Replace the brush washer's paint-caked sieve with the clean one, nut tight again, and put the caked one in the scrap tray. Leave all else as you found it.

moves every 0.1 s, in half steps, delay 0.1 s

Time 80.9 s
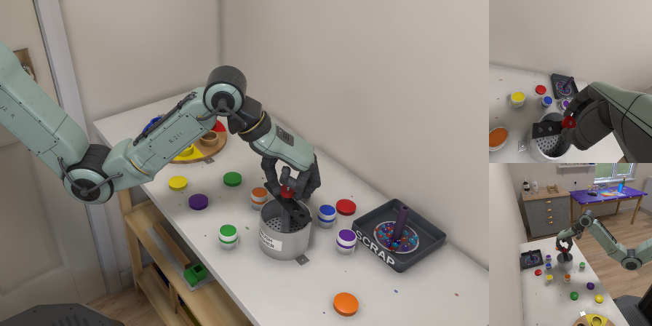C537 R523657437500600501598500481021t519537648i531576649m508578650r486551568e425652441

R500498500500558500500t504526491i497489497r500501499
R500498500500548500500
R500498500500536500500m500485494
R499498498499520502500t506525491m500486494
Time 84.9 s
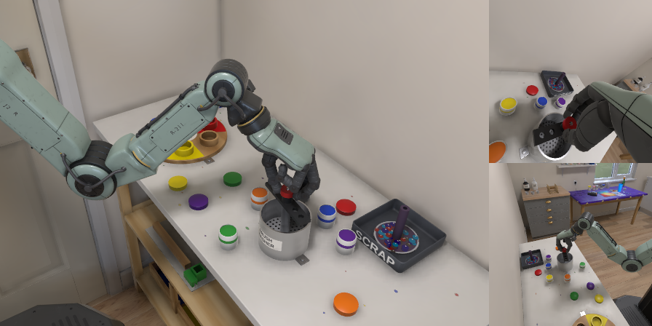C537 R524657438500600500593500462021t515537648i531573649m509579650r486551568e425652443

R497500495499546502500
R497500495499534502500
R495500495499520502500
Rt514524492i497493497
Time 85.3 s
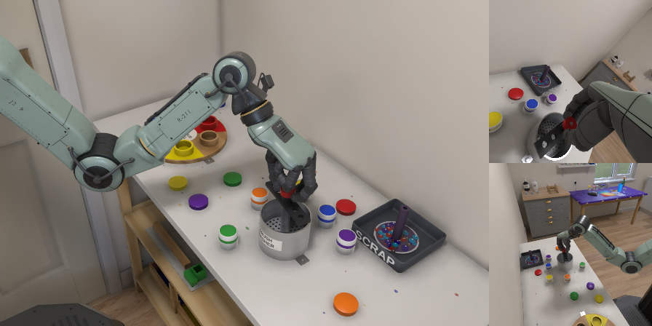C537 R524657438500600500581500441020t514537647i532572649m508579650r486552567e427651447

hold
Rt515523493
Rt511517495i498494498m499488495
Rt504506499i499498500m500496499
R495498495t499500500i501500500m500501500
Rt500499500i500501500
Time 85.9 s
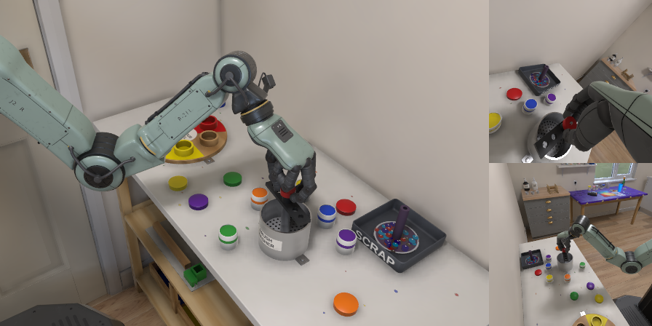C537 R524657438500600500580500440022t514536648i532573650m508580650r486552567e427651447

hold
R497498495t501499500i499501500m500501500
R497496495t500497500i499502500m500503500
R497488495t502492500i499508500m500506500r500499503
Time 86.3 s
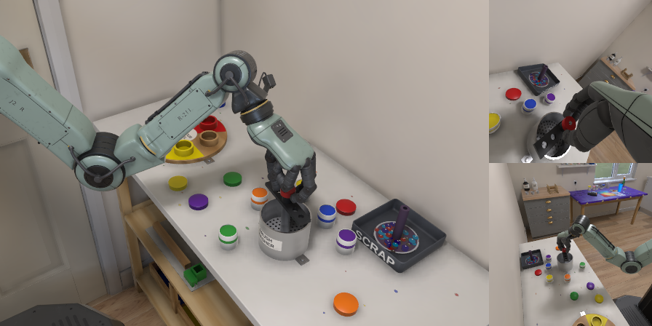C537 R524657437500600500580500440026t514534648i533576650m508582650r486552567e428650447

R499478498500500500500t503489501i498514500m500509500r500499506
R498470499t504488501i498517499m500510500r500499506
R498466501499500496500t503489501i499514500m500511500r500499507
R491464504500500485500t502492500i500507500r500499506
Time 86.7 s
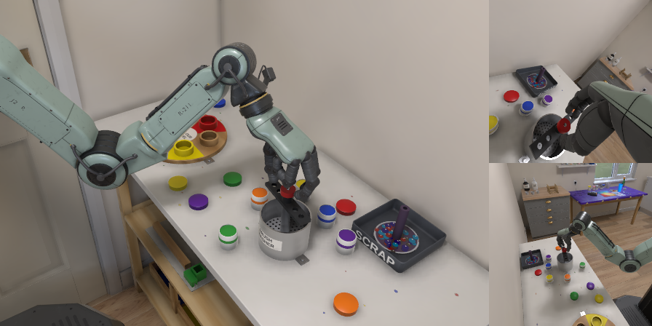C537 R523651437502600500579498439053t518521649i531594649m508593650r486550574e430649447

R481462503498500477500m500503500r500498505
R470460502497500468500
R464460502498500462500
R464468502500500465500r500500501
